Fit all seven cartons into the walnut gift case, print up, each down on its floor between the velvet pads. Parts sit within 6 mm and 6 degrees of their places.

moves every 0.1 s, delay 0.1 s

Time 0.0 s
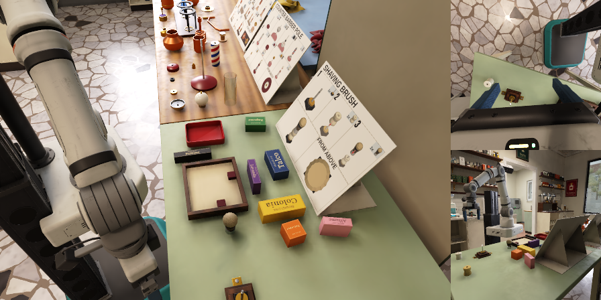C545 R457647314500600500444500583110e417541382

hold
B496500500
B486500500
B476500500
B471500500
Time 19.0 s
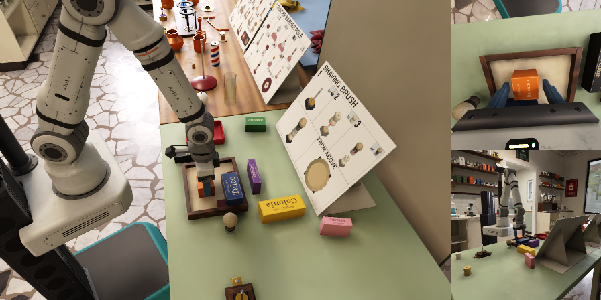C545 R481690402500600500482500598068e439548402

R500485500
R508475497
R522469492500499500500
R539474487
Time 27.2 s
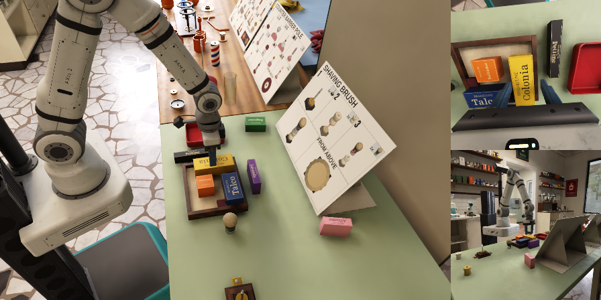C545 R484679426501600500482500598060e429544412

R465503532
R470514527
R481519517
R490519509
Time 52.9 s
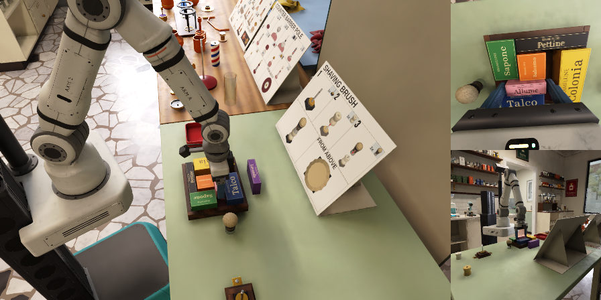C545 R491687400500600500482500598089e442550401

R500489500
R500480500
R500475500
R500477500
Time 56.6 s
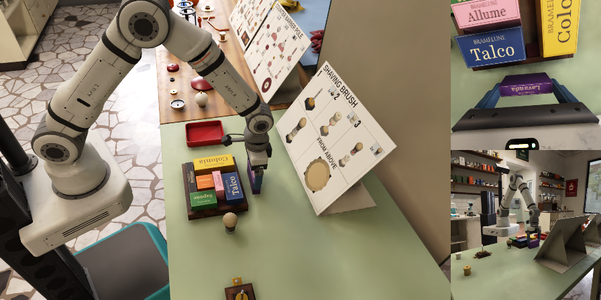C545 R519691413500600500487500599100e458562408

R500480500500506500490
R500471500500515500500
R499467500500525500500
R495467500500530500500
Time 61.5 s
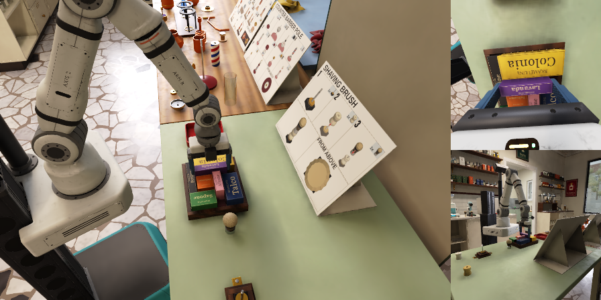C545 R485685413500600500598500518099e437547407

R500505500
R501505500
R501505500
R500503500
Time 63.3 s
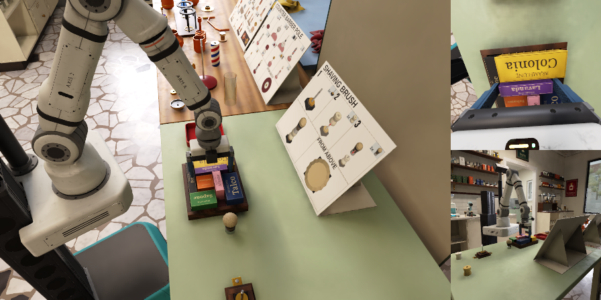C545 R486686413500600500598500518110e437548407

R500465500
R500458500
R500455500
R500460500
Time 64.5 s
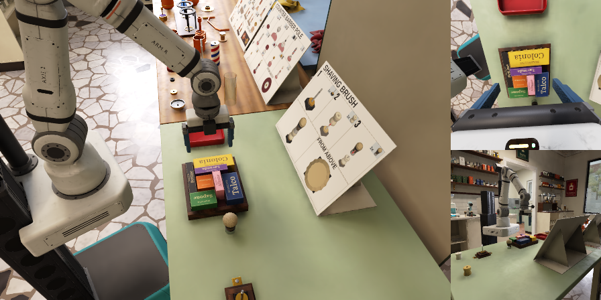C545 R486660413500600500598500518110e417540404

hold
hold
hold
hold
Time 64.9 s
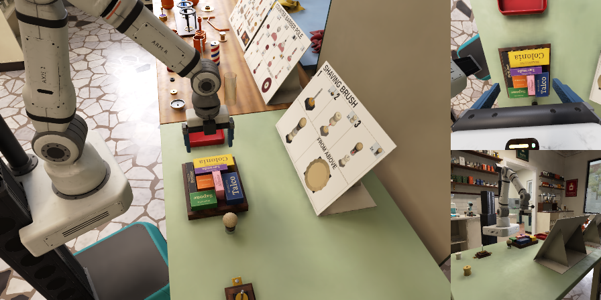C545 R486660413500600500598500518110e417540404

done
